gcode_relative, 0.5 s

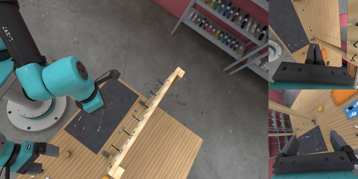R 595 -262 253, 77 4 -64, -40 -75 -53, 94. L 717 -33 379, 49 -3 -87, 61 -70 37, 3. Camera 764 -145 897, 6 39 -92, 93 32 20

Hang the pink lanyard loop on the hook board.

T2 G91 G1 X66.9 Y94.5 Z33.4 A11.0 B-6.6 C-17.1 S0.3
